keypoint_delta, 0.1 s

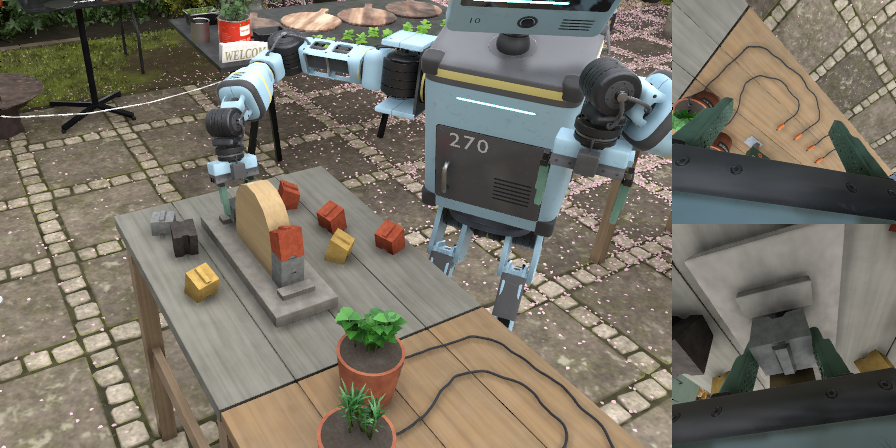R -207 849 1359, 16 95 -27, 86 0 51, 55. L 416 552 918, 0 100 0, 90 0 -45, 110. Base. Camera 1771, 2 55 84, 100 -3 0

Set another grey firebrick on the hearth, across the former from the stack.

R504508495509499504492499494 L500500500 B500500500
